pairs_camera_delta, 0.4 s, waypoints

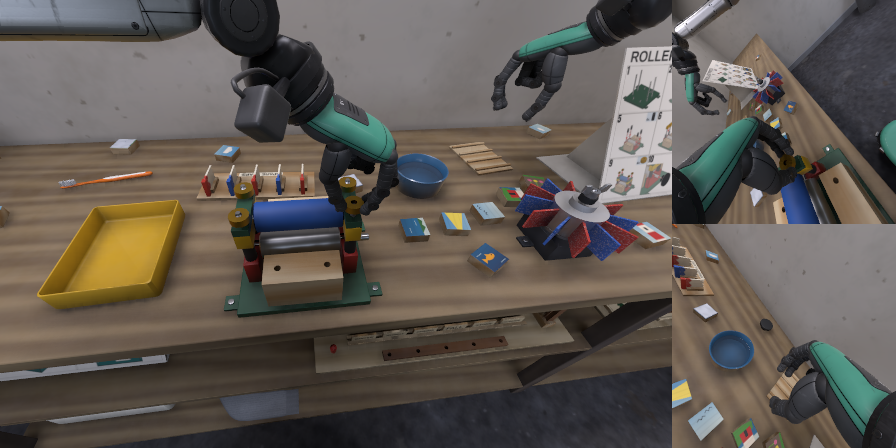R 322 -210 498, -3 70 72, -53 -62 58, 38, tips 15 21 124, 24 73 126, 6 73 125, -10 40 66, -21 39 60. L 26 -28 357, -3 64 77, -99 8 -10, 17, tips 15 -29 124, 24 -58 125, 6 -63 125, -10 -43 56, -22 -42 51. Base. Head -7 36. Camera 393, 2 -70 -71

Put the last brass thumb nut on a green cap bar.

R: position x=-1 y=+0 z=+0 rotation rx=-0.1 ry=+0.2 rz=+0.0 grip=+1 thumb thumb_x=+0 thumb_y=+0 thumb_z=+0 index index_x=+0 index_y=+0 index_z=+0 middle middle_x=+0 middle_y=+0 middle_z=+0 ring ring_x=+0 ring_y=+0 ring_z=+0 little little_x=+0 little_y=+0 little_z=+0 | L: position x=+0 y=+3 z=+3 rotation rx=-0.3 ry=+0.0 rz=+0.0 grip=-15 thumb thumb_x=+1 thumb_y=-12 thumb_z=-4 index index_x=-1 index_y=+6 index_z=-1 middle middle_x=+0 middle_y=+6 middle_z=-2 ring ring_x=+0 ring_y=+0 ring_z=+0 little little_x=+1 little_y=+0 little_z=+0 | base forward=+0 left=+0 turn_left=+0.0 | head pan=-0.1 tilt=+0.0
